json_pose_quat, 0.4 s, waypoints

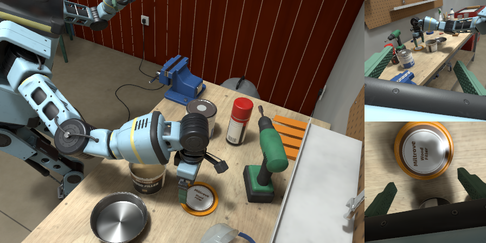R 477 -662 962, 2 2 -100, -58 -82 -3, 110. L 435 49 1221, -7 -100 -7, -91 9 -40, 110. Camera 275 -1130 1658, 25 70 -67, 96 -29 5
{"right": {"position": [0.477, -0.662, 0.962], "rotation": [0.012, -0.953, 0.303, -0.006], "gripper": 0.110}, "left": {"position": [0.435, 0.049, 1.221], "rotation": [0.395, 0.380, -0.625, 0.556], "gripper": 0.110}}

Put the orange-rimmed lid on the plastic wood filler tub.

{"right": {"position": [0.470, -0.665, 0.932], "rotation": [0.012, -0.953, 0.302, -0.007]}}
